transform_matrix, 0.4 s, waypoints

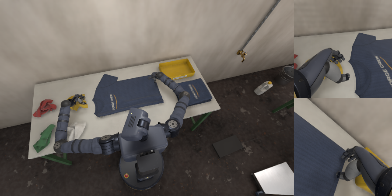R 706 -304 852, 0 0 -100, 100 2 0, 50, tips 15 14 125, 21 79 125, 4 79 125, -13 80 122, -28 81 109. L 571 400 931, 2 -54 -84, -97 -20 11, 50, tips 14 -14 124, 21 -79 125, 4 -79 126, -13 -80 122, -28 -82 109. Base. Camera -212 84 2170, 47 -17 -87, -26 -96 5
right matrix: -0.017 1.000 0.001 0.706 1.000 0.017 -0.003 -0.304 -0.003 0.001 -1.000 0.852; gripper: 0.050; thumb: 0.015 0.014 0.125; index: 0.021 0.079 0.125; middle: 0.004 0.079 0.125; ring: -0.013 0.080 0.122; little: -0.028 0.081 0.109
left matrix: 0.231 -0.973 0.019 0.571 -0.818 -0.204 -0.537 0.400 0.526 0.109 -0.843 0.931; gripper: 0.050; thumb: 0.014 -0.014 0.124; index: 0.021 -0.079 0.125; middle: 0.004 -0.079 0.126; ring: -0.013 -0.080 0.122; little: -0.028 -0.082 0.109
base: 0.000 0.000 0.000

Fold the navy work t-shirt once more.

right matrix: -0.017 1.000 0.001 0.706 1.000 0.017 -0.002 -0.304 -0.002 0.001 -1.000 0.852; thumb: 0.015 0.015 0.125
left matrix: 0.138 -0.989 -0.049 0.631 -0.924 -0.111 -0.366 0.342 0.356 0.096 -0.929 0.911; thumb: 0.015 -0.015 0.124; little: -0.028 -0.081 0.109
